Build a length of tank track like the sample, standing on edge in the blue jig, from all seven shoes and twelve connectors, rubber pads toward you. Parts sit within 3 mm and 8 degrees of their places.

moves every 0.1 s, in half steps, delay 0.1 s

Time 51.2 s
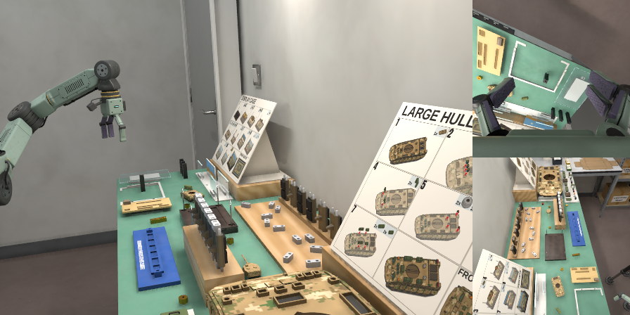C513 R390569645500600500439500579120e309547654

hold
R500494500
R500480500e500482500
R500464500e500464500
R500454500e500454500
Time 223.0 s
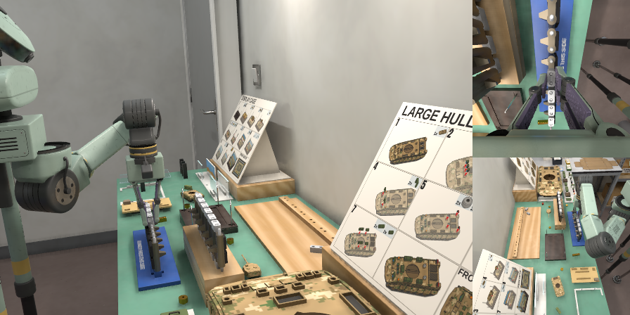C513 R446593503500600500403500474014e421549588

hold
hold
hold
hold
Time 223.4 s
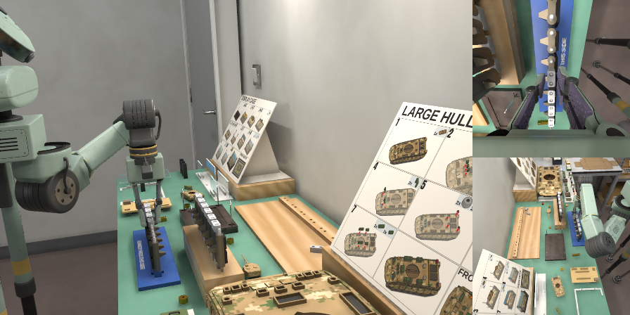C513 R446593503500600500403500474022e421549588

R500490500
R502472501
R513450499
R530432497500498500500
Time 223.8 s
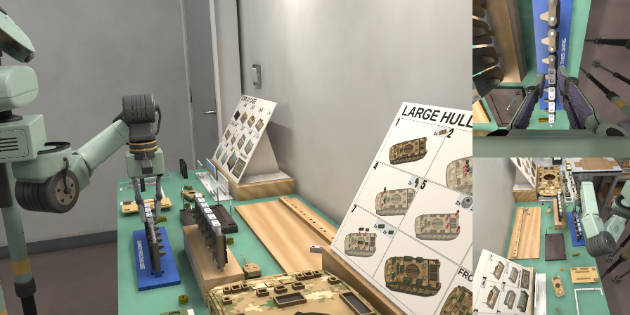C513 R447587503500600500403500474022e421547588

R553428493500490500500
R577434491500480500500
R591452491500472500506
R602464490501468498500
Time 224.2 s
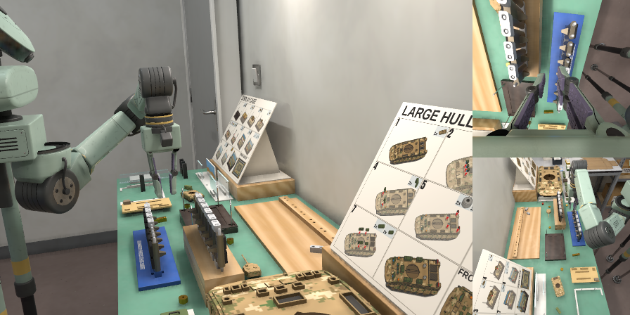C513 R462573502499600500408499462023e426538581

R606478491501468498500
R606488491501468498500
R610498490501466498500
R608506489501466498500
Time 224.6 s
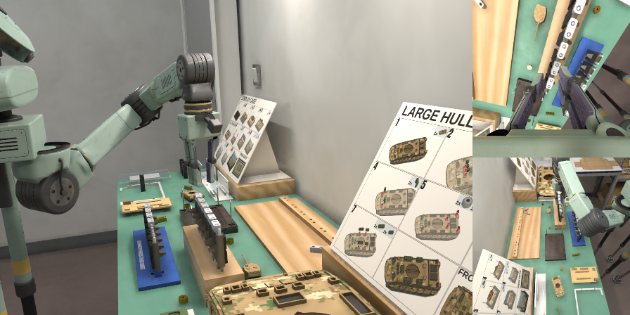C513 R485570500499600500420499440028e435532571

R606514491501466498500
R606524491501466496500
R604534490501468496500
R602544490501468498500
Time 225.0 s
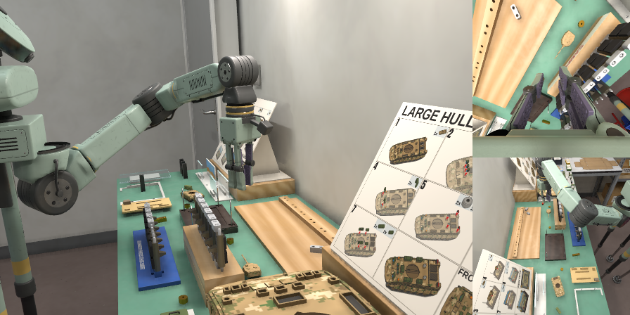C513 R508574498499600500437499422028e446533560

R600552491501466498500
R595554492501466496500
R593560491501470496500
R587564490501478496500
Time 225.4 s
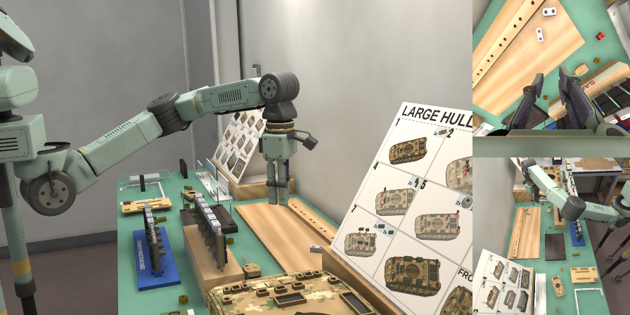C513 R527584496499600500456500410028e455538551

R579572492501484498500
R566578494
R546576498
R521560497
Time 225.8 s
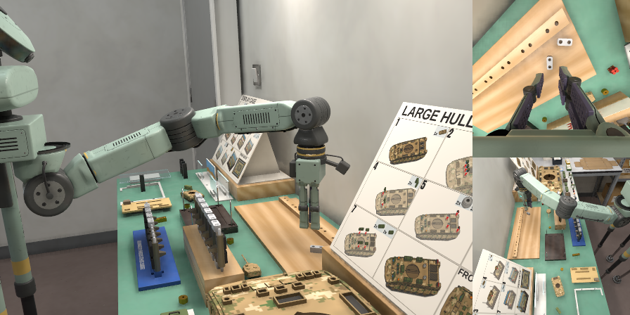C513 R542599495498600500465499407028e464547540

R506540500
hold
R502504501
hold
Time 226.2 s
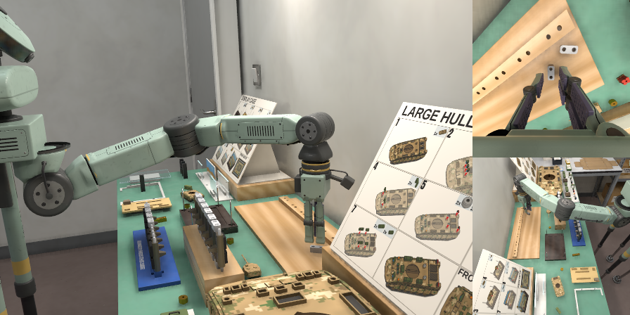C513 R544606495500600500464500407028e466552540

hold
hold
R500512500500498500500
R499524502500496500500
R499530502
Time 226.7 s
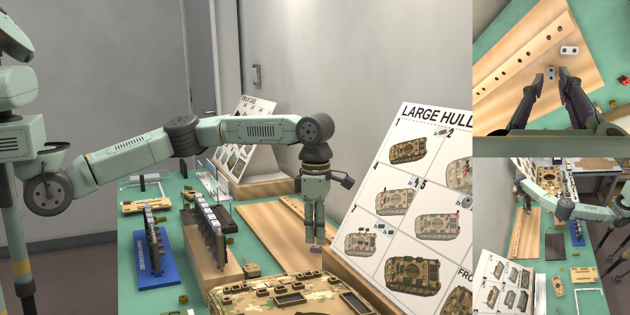C513 R544608495500600500465500406028e466553540

R500526500
R500516500
hold
hold
